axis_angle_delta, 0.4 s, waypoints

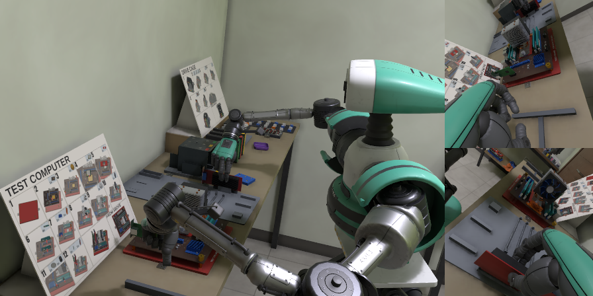R 399 -460 885, 1 5 -100, 29 96 5, 12, tips 15 34 124, 24 60 125, 7 60 126, -10 40 64, -21 39 58. L 526 195 966, -1 0 -100, -18 98 0, 8, tips 17 -31 106, 18 -64 108, 6 -44 74, -10 -40 66, -22 -39 60. Base. Camera 434 1057 1565, -1 -94 -35, -99 -3 10

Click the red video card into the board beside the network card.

right position: -0.1 0.0 1.9; gripper: 0.0; thumb: 0.3 2.7 -1.1; index: -0.2 -1.1 -0.4; middle: -0.2 -1.5 -0.7; ring: 0.0 0.0 -0.5; little: 0.0 0.0 -0.4
left position: 0.0 0.0 0.0; thumb: -0.1 0.0 0.0; index: 0.0 0.0 0.0; middle: 0.0 0.0 0.0; ring: 0.0 0.0 0.0; little: 0.0 0.0 0.0
base: 0.0 0.0 0.0
